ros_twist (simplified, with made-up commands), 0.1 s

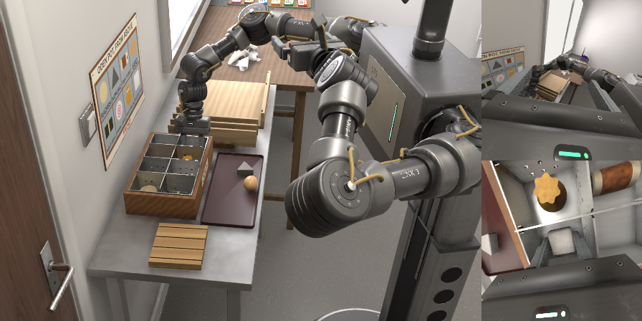R 550 -439 49, 6 25 -97, 96 -27 -1, 43. L 322 -52 596, 9 -99 -7, -100 -9 -2, 110. Base. Camera 633 1022 1068, -13 -80 -58, -99 16 1

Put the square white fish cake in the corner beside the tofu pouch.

right_twist: {linear: {x: -0.002, y: -0.002, z: -0.003}, angular: {x: 0.00, y: 0.00, z: 0.00}}
right_gripper: {position: 0.043}
left_twist: {linear: {x: 0.000, y: 0.000, z: 0.000}, angular: {x: 0.00, y: 0.00, z: 0.00}}
left_gripper: {position: 0.110}
cmd_vel: {linear: {x: 0.000, y: 0.000}, angular: {z: 0.00}}
